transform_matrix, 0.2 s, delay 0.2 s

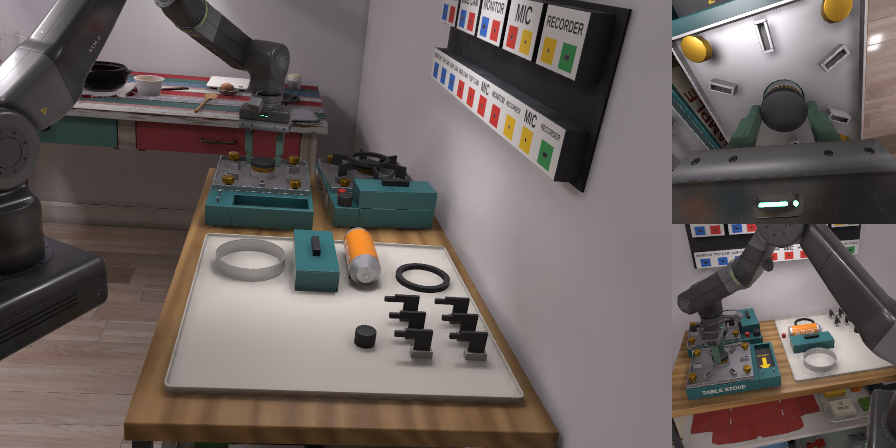R 677 -102 93, 0 0 -100, -36 93 0, 55. Base. Camera -517 -817 532, 85 37 -39, 43 -90 10
matrix: -0.934 -0.357 0.004 0.677 -0.357 0.934 -0.001 -0.102 -0.003 -0.002 -1.000 0.093; gripper: 0.055
base: 0.000 0.000 0.000

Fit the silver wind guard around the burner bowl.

matrix: -0.934 -0.357 0.001 0.676 -0.357 0.934 -0.001 -0.102 -0.001 -0.001 -1.000 0.095; gripper: 0.070
